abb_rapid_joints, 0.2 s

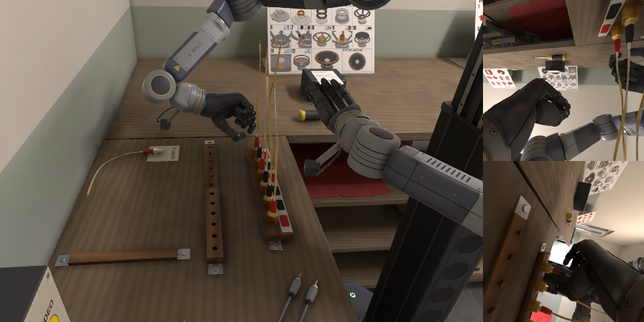R joints 31 77 -119 63 -54 115 -38, 319 -188 67, -66 57 -50, -65 -76 0, 7, tips 17 31 106, 18 62 108, 6 43 74, -10 40 66, -22 39 59. L joints -50 -25 -4 120 79 -39 137, 197 -151 196, 34 -82 46, 48 57 66, 0, tips 15 -41 123, 22 -51 126, 4 -50 125, -12 -51 122, -27 -53 109. Torso joints 631. Base. Camera 466 542 493, -14 -82 -56, -99 15 3
T_ROB_R: MoveAbsJ [30.9,77.0,-119.3,62.7,-53.6,115.4,-38.5], vmax, fine, tool0;
T_ROB_R: g_MoveTo 6.9;
T_ROB_R: Set_thumb [17.3,30.8,105.8];
T_ROB_R: Set_index [18.0,62.3,108.0];
T_ROB_R: Set_middle [6.4,43.1,73.7];
T_ROB_R: Set_ring [-9.8,39.9,65.7];
T_ROB_R: Set_little [-21.5,39.1,59.4];
T_ROB_L: MoveAbsJ [-49.9,-24.7,-3.5,120.0,79.2,-38.8,136.5], vmax, fine, tool0;
T_ROB_L: g_MoveTo 0.0;
T_ROB_L: Set_thumb [14.6,-41.3,123.5];
T_ROB_L: Set_index [21.5,-50.9,125.7];
T_ROB_L: Set_middle [4.5,-49.7,124.6];
T_ROB_L: Set_ring [-12.3,-51.1,121.7];
T_ROB_L: Set_little [-27.4,-52.9,109.4];
Set_torso [631.0];
Set_base [0.0,0.0,0.0];

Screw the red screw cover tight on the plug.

T_ROB_R: MoveAbsJ [29.2,76.6,-119.5,63.6,-54.5,115.2,-38.8], vmax, fine, tool0;
T_ROB_R: g_MoveTo 6.7;
T_ROB_R: Set_index [18.0,62.7,108.2];
T_ROB_R: Set_middle [6.6,43.2,73.9];
T_ROB_R: Set_ring [-9.8,40.0,66.0];
T_ROB_R: Set_little [-21.3,39.1,59.8];
T_ROB_L: Set_thumb [14.7,-43.6,122.9];
T_ROB_L: Set_index [20.7,-47.7,124.7];
T_ROB_L: Set_middle [4.5,-49.2,124.4];
T_ROB_L: Set_ring [-12.3,-51.3,121.7];
T_ROB_L: Set_little [-27.1,-53.0,109.3];
Set_base [0.1,0.0,0.0];
